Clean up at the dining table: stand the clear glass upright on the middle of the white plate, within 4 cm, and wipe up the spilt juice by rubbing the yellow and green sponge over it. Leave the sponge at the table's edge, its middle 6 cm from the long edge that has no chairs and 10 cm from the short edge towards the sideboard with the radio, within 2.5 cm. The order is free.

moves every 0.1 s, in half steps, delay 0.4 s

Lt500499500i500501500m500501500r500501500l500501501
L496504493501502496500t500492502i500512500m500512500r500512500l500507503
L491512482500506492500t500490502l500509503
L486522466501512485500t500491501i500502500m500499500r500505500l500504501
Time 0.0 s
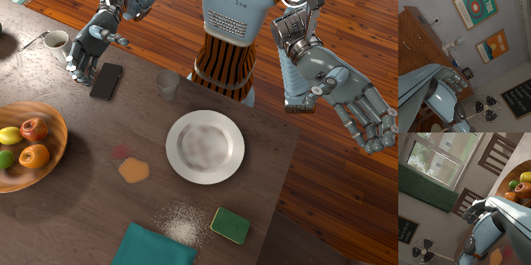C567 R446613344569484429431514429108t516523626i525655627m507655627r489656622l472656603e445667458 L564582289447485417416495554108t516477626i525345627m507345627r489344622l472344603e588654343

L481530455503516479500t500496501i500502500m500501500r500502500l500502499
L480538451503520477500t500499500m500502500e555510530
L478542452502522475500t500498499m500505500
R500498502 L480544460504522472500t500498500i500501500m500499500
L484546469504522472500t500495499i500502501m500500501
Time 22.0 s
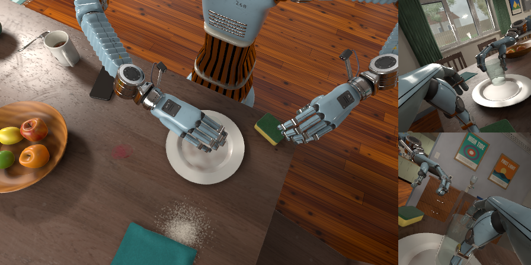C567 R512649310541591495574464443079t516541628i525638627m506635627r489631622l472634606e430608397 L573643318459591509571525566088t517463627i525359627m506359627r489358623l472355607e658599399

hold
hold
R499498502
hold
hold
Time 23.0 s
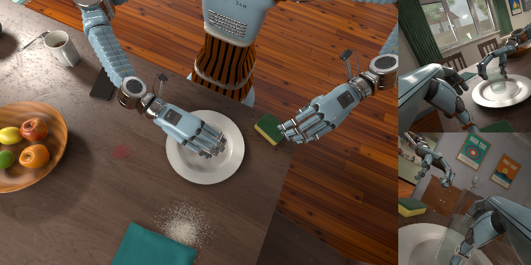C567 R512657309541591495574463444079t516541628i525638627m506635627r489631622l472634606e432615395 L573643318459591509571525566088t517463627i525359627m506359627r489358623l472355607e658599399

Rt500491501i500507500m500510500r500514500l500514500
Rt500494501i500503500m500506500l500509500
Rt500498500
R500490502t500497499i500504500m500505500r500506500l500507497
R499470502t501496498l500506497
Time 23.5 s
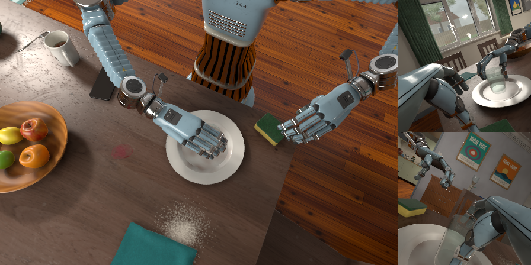C567 R512657309541591495574463444092t516535627i525645627m506643628r489641623l472644606e432615395 L573643318459591509571525566088t517463627i525359627m506359627r489358623l472355607e658599399

R495444503l500502499
R489426507l501498502
R473422517t500499499
R446432530
R426444541
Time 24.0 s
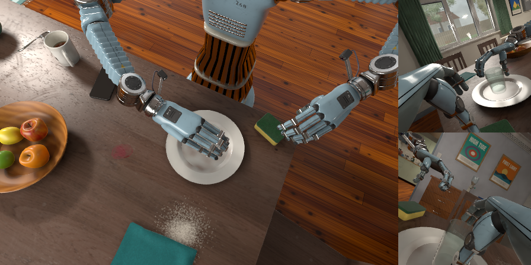C567 R512652309541591495574463444106t516528627i525650627m506650628r489651623l472655604e431613395 L573643318459591509571525566088t517463627i525359627m506359627r489358623l472355607e658599399

R414452546
R416458545
R424464541
R440472533
R458480523
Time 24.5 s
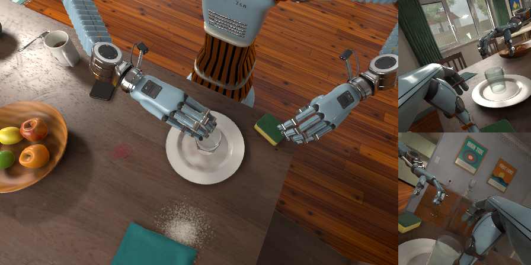C567 R499634317541591494574463444107t516527627i525651627m506651627r489652623l473653606e424601404 L573643318459591509571525566088t517463627i525359627m506359627r489358623l472355607e658599399

R476490512
R489496505
hold
hold
hold
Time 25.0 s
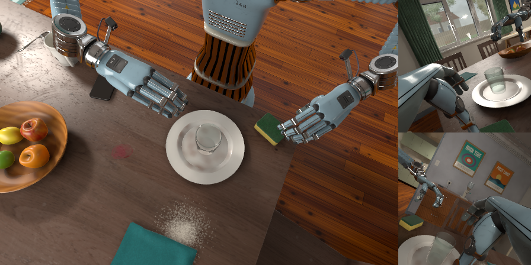C567 R482626326541591494574463444108t516527627i525651627m506651627r489652623l473653606e418596418 L573643318459591509571525566088t517463627i525359627m506359627r489358623l472355607e658599399

hold
hold
R500502502
hold
hold
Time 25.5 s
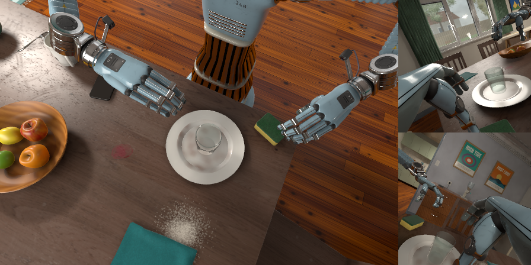C567 R482625326541591495574463444107t516527627i525651627m506651627r489652623l473653606e418596419 L573643318459591509570525566088t517463627i525359627m506359627r489358623l472355607e658599399

hold
hold
hold
hold
hold
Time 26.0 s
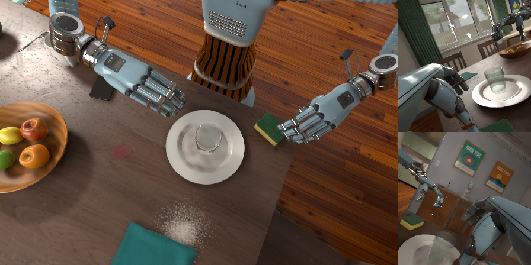C567 R482626326541591495574463444107t516527627i525651627m506651627r489652623l473653606e418596419 L573643318459591509571525566088t517463627i525359627m506359627r489358623l472355607e658599399

hold
hold
hold
hold
hold
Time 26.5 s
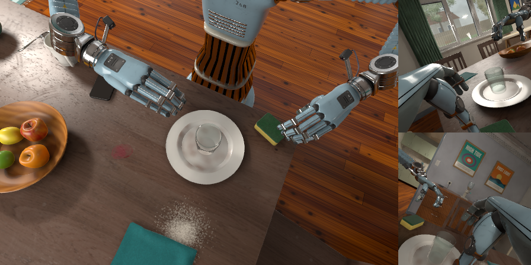C567 R482626326541591495574463444107t516527627i525651627m506651627r489652623l473653606e418596419 L573643318459591509571525566088t517463627i525359627m506359627r489358623l472355607e658599399

hold
hold
hold
hold
hold
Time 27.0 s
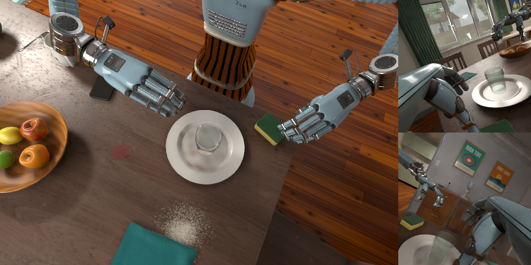C567 R482626326541591495574463444107t516527627i525651627m506651627r489652623l473653606e418596419 L573643318459591509571525566088t517463627i525359627m506359627r489358623l472355607e658599399

hold
hold
hold
hold
hold
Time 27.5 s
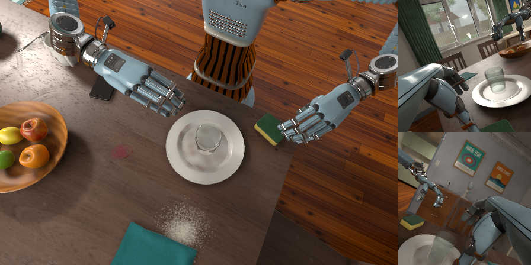C567 R482626326541591495574463444107t516527627i525651627m506651627r489652623l473653606e418596419 L573643318459591509571525566088t517463627i525359627m506359627r489358623l472355607e658599399

done
